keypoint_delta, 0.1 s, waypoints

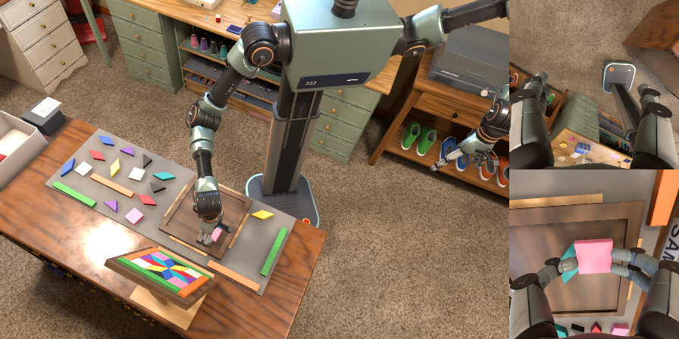R -87 1136 452, 0 100 0, -44 0 -90, 42, tips 0 -30 130, 12 29 131, -12 29 131. L 695 857 588, 0 100 0, -99 0 -16, 126, tips 0 75 145, 12 -74 147, -12 -74 147. Base. Camera 2084, 5 84 54, 100 -6 0

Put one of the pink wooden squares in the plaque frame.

R500505501494500485507500512t500504499i500498500m500498500 L499500500501500500501500500 B500500500
